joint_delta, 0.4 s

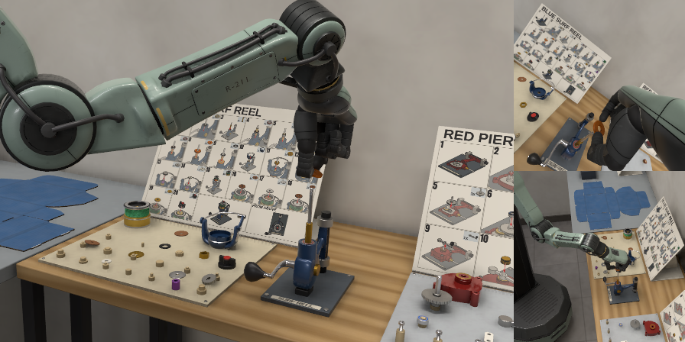R joints -4 29 86 28 -87 -40, 701 157 211, 1 5 -100, 65 76 4, 13, tips 22 33 129, 23 78 131, 8 53 79, -13 50 70. Torso joints 730. Base. Camera 360 -660 440, 28 93 -25, 96 -28 5

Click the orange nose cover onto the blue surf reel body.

R499491480501527487487t500503498i501496499m500500500r500500500 B500500500
